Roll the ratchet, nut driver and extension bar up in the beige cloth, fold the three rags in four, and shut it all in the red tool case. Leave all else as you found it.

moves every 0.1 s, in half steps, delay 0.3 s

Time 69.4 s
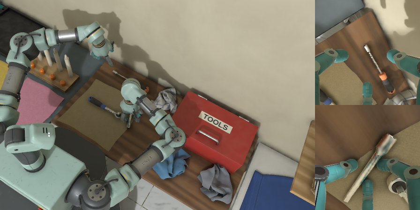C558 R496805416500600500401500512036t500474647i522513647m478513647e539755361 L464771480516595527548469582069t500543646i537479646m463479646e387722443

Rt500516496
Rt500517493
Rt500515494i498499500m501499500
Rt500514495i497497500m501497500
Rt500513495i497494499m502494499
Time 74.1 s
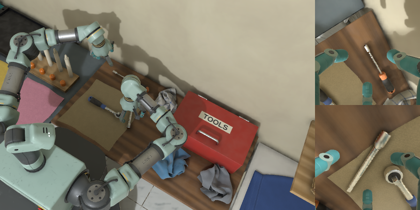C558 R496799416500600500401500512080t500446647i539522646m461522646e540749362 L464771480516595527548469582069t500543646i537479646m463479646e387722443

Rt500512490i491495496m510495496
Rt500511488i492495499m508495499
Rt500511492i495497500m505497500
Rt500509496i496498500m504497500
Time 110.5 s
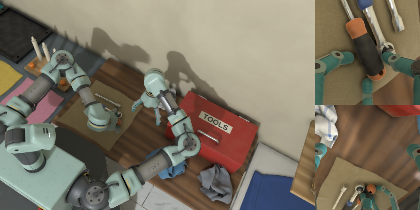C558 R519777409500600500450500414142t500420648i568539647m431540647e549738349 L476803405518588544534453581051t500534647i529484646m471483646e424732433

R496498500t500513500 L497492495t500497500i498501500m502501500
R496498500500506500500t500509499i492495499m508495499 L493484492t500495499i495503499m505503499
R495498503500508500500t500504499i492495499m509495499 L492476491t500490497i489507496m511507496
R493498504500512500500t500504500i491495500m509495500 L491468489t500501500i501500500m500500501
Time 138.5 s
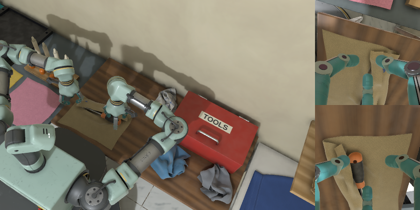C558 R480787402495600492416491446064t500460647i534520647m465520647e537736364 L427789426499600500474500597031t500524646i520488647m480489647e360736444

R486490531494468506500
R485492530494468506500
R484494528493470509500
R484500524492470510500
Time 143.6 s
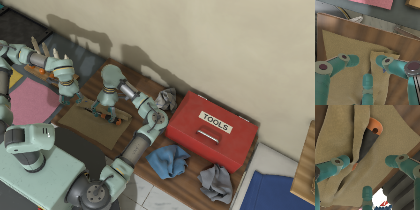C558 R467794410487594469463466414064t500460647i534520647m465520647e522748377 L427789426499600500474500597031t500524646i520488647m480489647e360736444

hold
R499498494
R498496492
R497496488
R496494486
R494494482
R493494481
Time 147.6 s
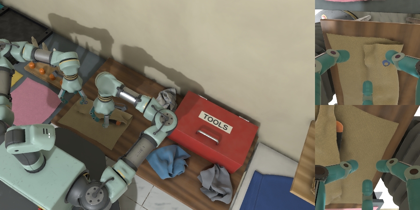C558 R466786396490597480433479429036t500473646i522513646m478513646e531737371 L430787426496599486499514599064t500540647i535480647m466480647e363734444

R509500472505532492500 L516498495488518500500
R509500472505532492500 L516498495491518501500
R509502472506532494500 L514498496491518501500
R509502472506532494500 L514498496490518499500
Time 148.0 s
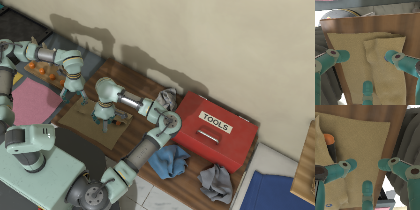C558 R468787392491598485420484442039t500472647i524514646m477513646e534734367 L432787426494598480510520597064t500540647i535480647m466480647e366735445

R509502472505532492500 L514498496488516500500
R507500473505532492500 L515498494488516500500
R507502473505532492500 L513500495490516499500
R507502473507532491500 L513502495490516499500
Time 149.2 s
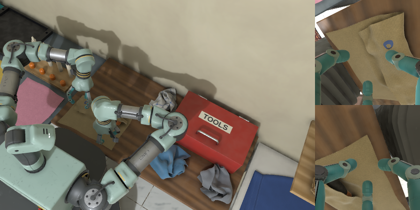C558 R470791380499600499400499495039t500472647i524514646m476513646e537726362 L438790424488594468533534588064t500540647i535480647m466480647e375736446

hold
hold
hold
R499498498 L498496497500498500500t500496500i496502500m504502500
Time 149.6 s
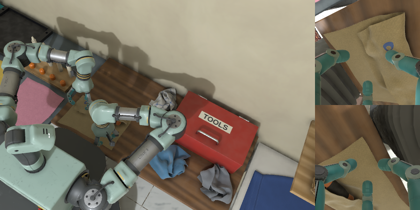C558 R469792379500600500400500500039t500472647i524514646m476513646e536725363 L438792424488594468533534588064t500540647i535480647m466480647e375737446

L494496494503494501500t500488500i490506500m510506500
R499500498498502501500 L489494490504488502500t500494500i495502500m504502500
R498500497 L487494487506482503500t500493498i491505497m510505497
L484492484508476505500t500497500i497501500m504502500
R498500497498500501500 L482492481508472505500t500494499i493504498m508505498
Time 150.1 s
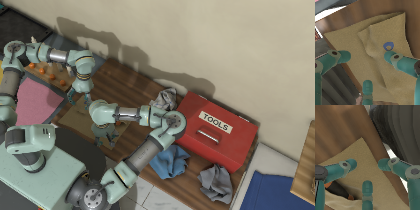C558 R469792379499600500400499500039t500472647i524514646m476513646e536725363 L438791423488594469531533589051t500533647i529483647m471484647e374737446

R497502495497500502500 L481492479508470505500t500486495i483510493m517510492
L480492477510470506500t500499500i498501500m502501500
R500502496497500502500 L479492480510470506500t500504502i505498503m494496503
R500502496497500502500 L478492478510470506500m490494505
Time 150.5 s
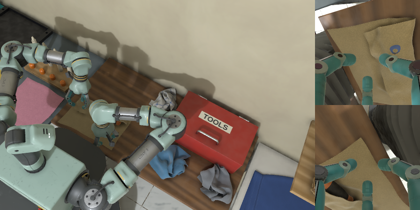C558 R468792379499600499400499501039t500472647i524514646m476513646e536726363 L435790421490595471517530594036t500527646i523487645m478488645e371738445

L480492477509470507500
R497502495496500500500 L480492477509470507500
L481492479509470507500
R497502495497500502500 L479494480508470505500
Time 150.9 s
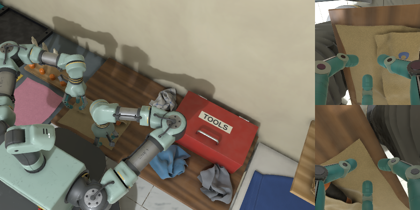C558 R468793378497600496400497501039t500472647i524514646m476513646e537727363 L431789417492597476496524597039t500528646i524487647m477486647e367738445

R498502497497500502500 L480496477508470505500
R500504496497500502500 L478502474508470505500
R500504496497500502500 L478508471506470506500
R499506494497500502500 L479514468504468507500
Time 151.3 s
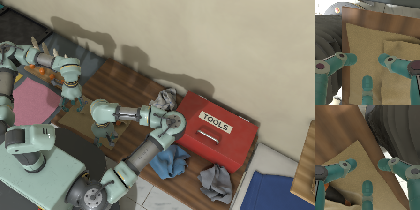C558 R468794378497600494400497501039t500472647i524514646m476513646e537728363 L428789415493597479480519596039t500528646i524487647m476486647e365739445

R497506495497500502500 L480518466503468505500
R498506497495500503500 L480518466503468505500
R498506497 L477520465503470505500
R500504496495500503500 L478518467503470505500
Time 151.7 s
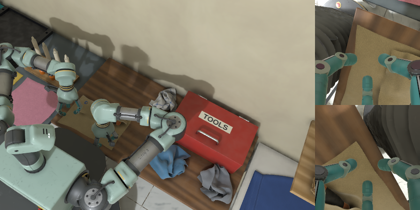C558 R467795377496600492400496501039t500472647i524514646m476513646e537729363 L424791410493598481462515591039t500528646i524487647m476486647e363742445

R500504496 L479518468503472505500
R500504496497500502500 L484516472503474505500
L488512479502480503500
R498502497498500501500 L494506485502486503500
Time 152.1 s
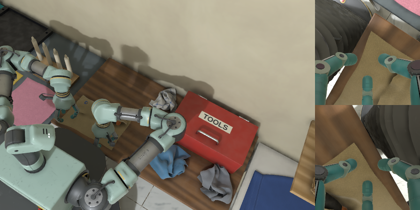C558 R467796377494599489400494501039t500472647i524514646m476513646e537731363 L420794404494598482446512583039t500528646i524487647m476486647e361746444

L495502491
hold
R501498497
hold
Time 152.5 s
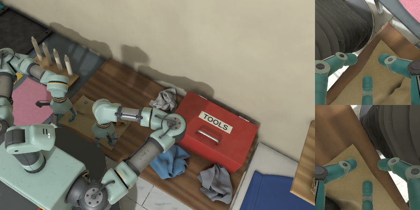C558 R467797376493599488400493501039t500472647i524514646m476513646e537732364 L418797401494598482436510576039t500528646i524487647m476486647e362748444

hold
R501500497 L501500497
R501504497 L500504496
R501510495 L500510496
R500516493 L500516496
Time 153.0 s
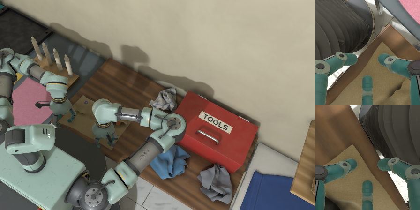C558 R467797376493599488400493501039t500472647i524514646m476513646e537732364 L418797401493598482436509576039t500528646i524487647m476486647e361749444

R501524490501500502500 L500522496
R501528490 L500526496
R504526491e510538494 L499526494
R502522492 L500524496
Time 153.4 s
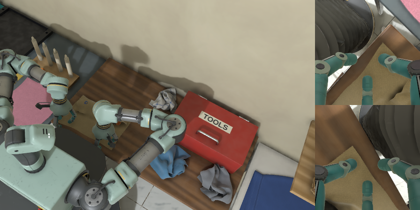C558 R467800376493599488400493501039t500472647i524514646m476513646e538734364 L418800401493598482436509576039t500528646i524487647m476486647e361750444

R500516493 L498516497498500501500
R500512493 L498512497
hold
hold
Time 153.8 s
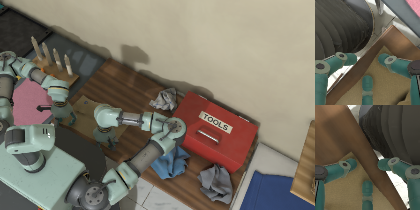C558 R468804374493599488400493501039t500472647i524514646m476513646e539740363 L418804400493598482436509576039t500528646i524487647m476486647e361753444

hold
R500500500t500504500i497498500m503498500 Lt500497500i496502500m504502500
Ri496498500m504498500 L502502499t500496500m504503500
R501500502t500504500 Lt500496500i495502500m504503500
R503500501t500504500i496498500m504497500 L501502502t500496501i495502500m504503500
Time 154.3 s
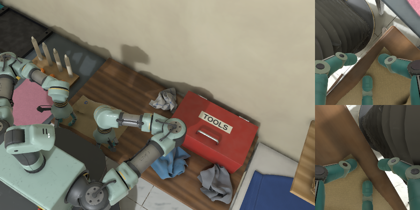C558 R468805374493599488400493501039t500473646i524514646m476514646e539740363 L418805400493598482436510576039t500528646i524487647m476486647e361754444

Rt500504500i496498500m504497500 Lt500496501i495502500m504504500
R503500501t500504500m504496500 L498500501500500500500t500496501i495503500m504504500
Rt500504500i496498500m504496500 L500502500t500495500i495503500m504504500
R503500501t500504500i496498500m504496499 L501502502t500495500i495503500m505504500
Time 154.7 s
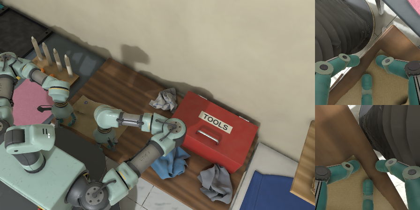C558 R468805375493599488400493501029t500478646i519511646m480513647e539740363 L418805401493598482436510576028t500522646i518489647m481488647e361754444

Rt500504500i496498500m505496499 Lt500495500i495503500m505505499
R503502501t500504500i496498500m505495499 L500502500t500495500i495503499m505505499
R503502501t500504500i496497500 L498502501t500495500i495503500m505506499
Rt500504500i496497500m500497499 Lt500495500i495503500
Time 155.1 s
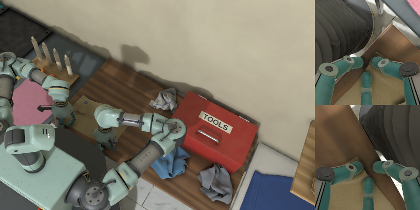C558 R468805375492599488400492501020t500483646i515509646m483512647e539740363 L418805401494598482436510576017t500515646i513492647m485488647e360754444

R504502500t500504500i496497500 L498502501t500495500i496503500m500504499
Rt500504500i496498500 Lt500495500i495503500
Rt500504500i496498500m499497500 Lt500494500i494504499
R502500499t500504500i496498500 Lt500499499
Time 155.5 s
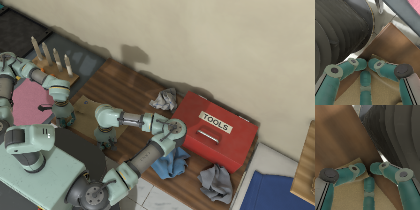C558 R468805376492599488400492501013t500488646i510506647m485512647e539741363 L419805402494598482436510576008t500509647i507495647m487488648e360754444

Rt500504500i495497500 Lt500494497i491508494m507509496
Rt500505500i495497499 Lt500485491i480515484m519515488
Rt500505500i494496499m499497500 Lt500477485i473518475m528521479
Rt500506500 Lt500476484i472519473m526516480
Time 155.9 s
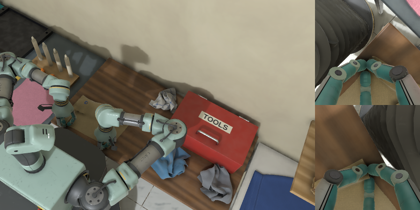C558 R468805376492599488400492501007t500493647i507504647m485513647e539741362 L419805402494598482436510576006t500507647i505494649m486488647e360754444

Rt500507496i491493494m507494497
Rt500516490i478485484m519488490 Lm524512482
R499500498t500524483i469479472m528483481 L501498497
R499496498t500525482i468478470m527484480 L502496499
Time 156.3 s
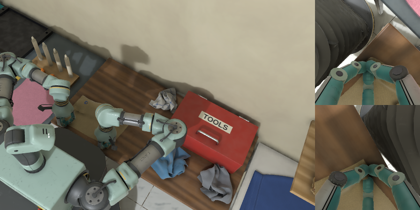C558 R469805376493599488400493501005t500495648i505506649m484510647e539740362 L418805402493598482436510576000t500504646i502494647m492497643e360754444

R500492500 L502492499
R502488499i471477471 L503486501
R503484501 L503482501
R503482501i473477472 L501480502
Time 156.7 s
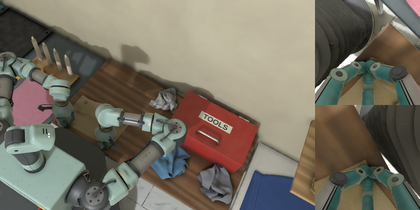C558 R469805376493599488400493501000t500497647i501507647m489507645e539740363 L419805402493598482436510576000t500504646i502494647m492498643e360754444

R501480502 L501480502
R501480502 L501480502
R502480503 L503480501
R504480502 L503480501
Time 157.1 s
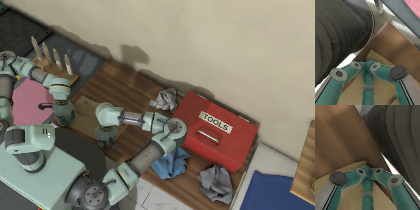C558 R469803377493599488400493501000t500497646i500507647m489507645e540738362 L419803403493598482436510576000t500504646i501494647m492498643e361752444

R503482501 L503480501
R503484501 L503482501t500480486i475519476m522510484
R500486500 L503486501t500486491i482515484m515506491
R502490499 Lt500492495i490510491m507501497
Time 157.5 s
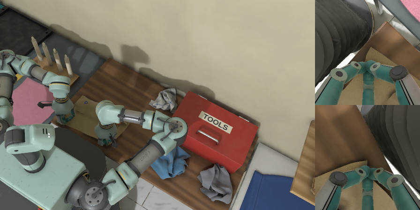C558 R469800377493599488400493501000t500497646i500507647m489507645e540735362 L419800403493598482436510576000t500504646i501494647m492498643e361750444

L500494500t500499498i498505497m499496501
Lt500499498i498504497m498496501
Lm499497501
Lt500498499
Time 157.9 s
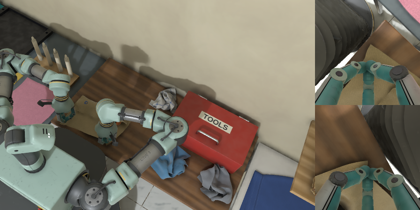C558 R470798378493599488400493501000t500497646i500507647m489507645e540734361 L420798404493598482436510576000t500505646i502494647m492497644e361749444

Li497504498
Lt500500501i502501501m500498502
hold
R499496498 Lm501499501
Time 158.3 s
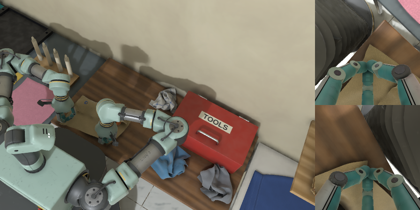C558 R470798378493599488400493501000t500497646i500507647m489507645e540734361 L420798404493598482436510576001t500507646i503494646m489494645e361749444

Lm503502501
Lm503502500
Li500502500m504503500
Li499502499m505503499
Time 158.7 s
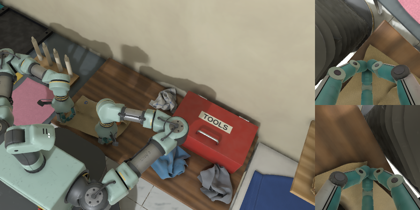C558 R470798378493599488400493501000t500497646i499507647m489507645e540733361 L420798404493598482436510576003t500507647i505494647m489493647e361749444

Li499502499m505503499
Lt500496497i493505495m508504495
Lt500493496i489507493m511506493
Lt500497498i494504497m505502497
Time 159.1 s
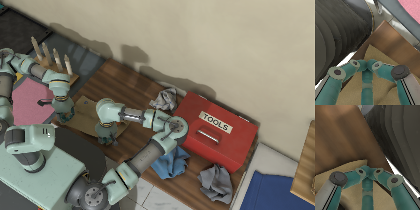C558 R470798378493599488400493501000t500497646i499507647m489507645e540733362 L420798404493598482436510576000t500507647i505495647m493495647e361749444

Lm504501498
Li495503498
Li495503497
hold
hold
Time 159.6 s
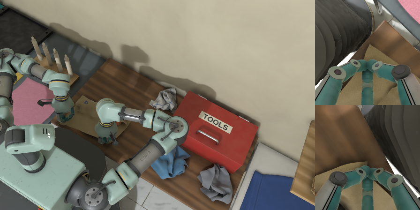C558 R470798378493599488400493501000t500497646i499507647m489507645e540733362 L420798404493598482436510576000t500507646i505495647m492496647e361749444

Lm504502497
hold
Li496503497
hold
hold
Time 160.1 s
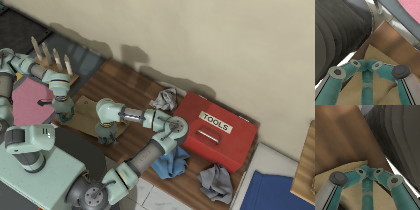C558 R470798378493599488400493501000t500497646i499507647m489507645e540733362 L420798404493598482436510576000t500507646i505495647m492496646e361749444

hold
hold
hold
hold
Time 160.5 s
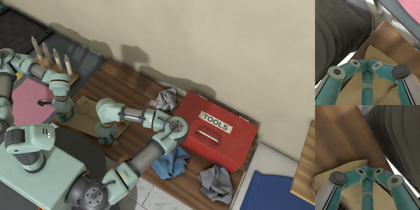C558 R470798378493599488400493501000t500497646i499507647m489507645e540733362 L420798404493598482436510576000t500507646i505495647m492496646e361749444

hold
hold
hold
hold
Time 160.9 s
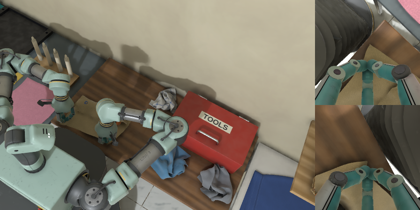C558 R470798378493599488400493501000t500497646i499507647m489507645e540733362 L420798404493598482436510576000t500507646i505495647m492496646e361749444

hold
hold
hold
hold
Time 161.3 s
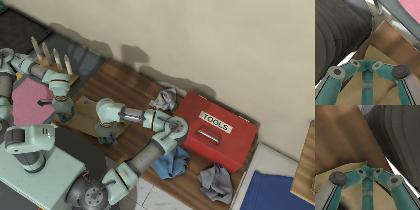C558 R470798378493599488400493501000t500497646i499507647m489507645e540733362 L420798404493598482436510576000t500507646i505495647m492496646e361749444

hold
Lt500498499
hold
hold
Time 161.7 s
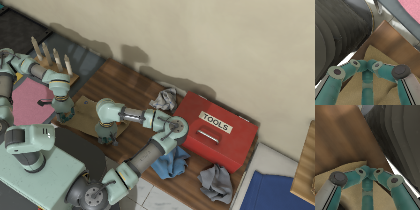C558 R470798378493599488400493501000t500497646i499507647m489507645e540733362 L420798404493598482436510576000t500507646i505495647m492496646e361749444

hold
hold
hold
hold
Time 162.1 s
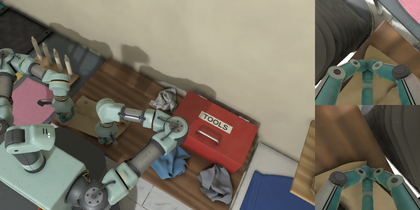C558 R470798378493599488400493501000t500497646i499507647m489507645e540733362 L420798404493598482436510576000t500507646i505495647m492496646e361749444

hold
hold
hold
hold
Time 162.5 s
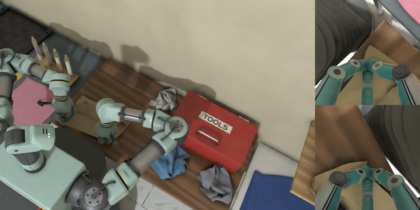C558 R470798378493599488400493501000t500497646i499507647m489507645e540733362 L420798404493598482436510576000t500507646i505495647m492496646e361749444

hold
hold
hold
hold
hold
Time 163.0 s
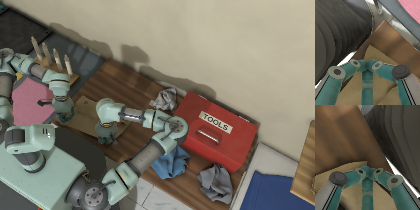C558 R470798378493599488400493501000t500497646i499507647m489507645e540733362 L420798404493598482436510576000t500507646i505495647m492496646e361749444

hold
hold
hold
hold
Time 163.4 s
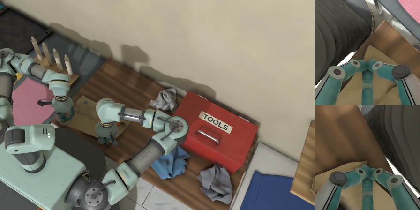C558 R470798378493599488400493501000t500497646i499507647m489506645e540733362 L420798404493598482436510576000t500507646i505495647m492496646e361749444

hold
Lt500497499
hold
hold
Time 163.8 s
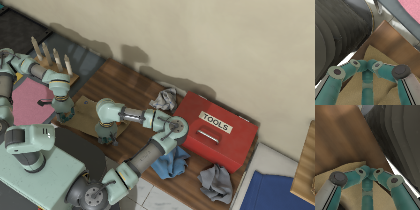C558 R470798378493599488400493501000t500497646i499507647m489506645e540733362 L420798404493598482436510576000t500507646i505495647m492496646e361749444

hold
hold
hold
hold
